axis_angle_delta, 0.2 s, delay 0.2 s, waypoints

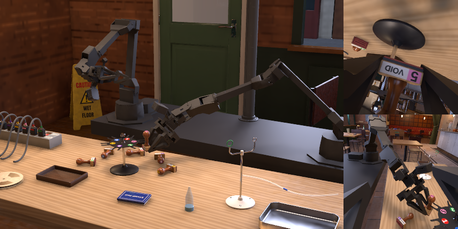R 320 -303 292, -2 100 -5, 94 3 33, 66. L 429 -107 78, 63 -48 -60, 56 82 -7, 39. Camera 1800 867 689, -81 -52 -28, -54 84 -1

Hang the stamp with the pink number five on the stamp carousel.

right position: 0.0 0.0 0.0; rotation: -0.54 -0.58 -0.61 0.1
left position: 1.2 -1.1 -0.4; rotation: -0.24 0.47 0.85 0.1; gripper: 3.0
